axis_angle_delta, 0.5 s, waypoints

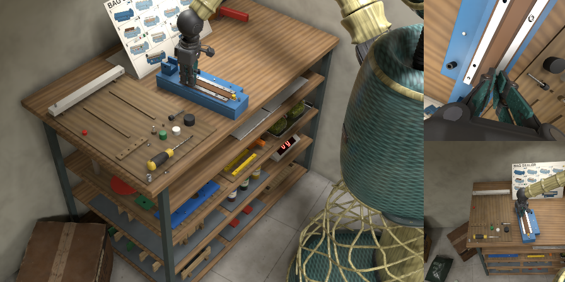R 659 -396 81, 5 -1 -100, 39 92 1, 7. Base. Camera 601 1131 1276, -1 -71 -70, -100 1 0

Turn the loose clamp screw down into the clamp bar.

position: -0.8 -0.5 -0.1; rotation: 0.00 0.01 -1.00 66.2; gripper: 0.0
